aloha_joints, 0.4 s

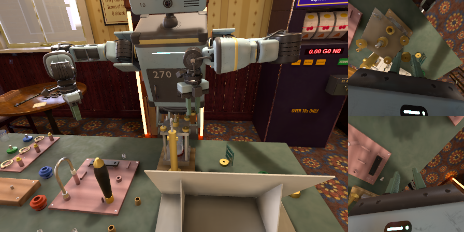R joints 139 88 -123 127 -92 86 79, 346 -418 961, 0 0 -100, -65 -76 0, 34. L joints 120 36 -95 125 96 -86 117, 366 115 1005, 0 0 -100, -46 89 0, 24. Torso joints 453. Base. Camera 1042 137 1346, -87 -13 -47, -12 99 -5
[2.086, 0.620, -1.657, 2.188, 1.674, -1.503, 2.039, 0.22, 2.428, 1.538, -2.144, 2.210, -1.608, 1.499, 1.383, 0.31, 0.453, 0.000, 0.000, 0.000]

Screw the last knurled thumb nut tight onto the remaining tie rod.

[2.097, 0.349, -1.623, 2.078, 1.707, -1.500, 2.429, 0.01, 2.428, 1.538, -2.144, 2.211, -1.607, 1.499, 1.383, 0.31, 0.453, 0.000, 0.000, 0.000]
